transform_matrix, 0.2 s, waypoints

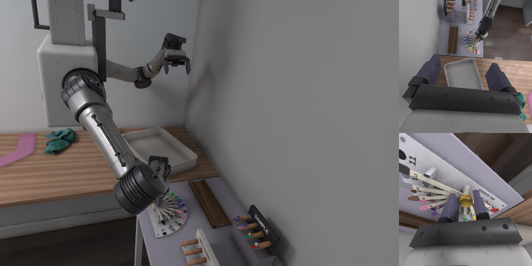R 287 -290 859, 0 0 -100, -72 69 0, 31. L 453 83 1306, -4 -80 -60, -100 8 -4, 94. Base. Camera 49 -1103 1614, 39 81 -45, 92 -36 14
right matrix: -0.693 -0.721 -0.004 0.287 -0.721 0.693 -0.001 -0.290 0.004 0.002 -1.000 0.859; gripper: 0.031
left matrix: -0.077 -0.996 -0.038 0.453 -0.598 0.076 -0.798 0.083 0.798 -0.039 -0.602 1.306; gripper: 0.094
base: 0.000 0.000 0.000

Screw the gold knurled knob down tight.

right matrix: -0.676 -0.737 -0.001 0.287 -0.737 0.676 -0.002 -0.289 0.002 0.000 -1.000 0.860; gripper: 0.000
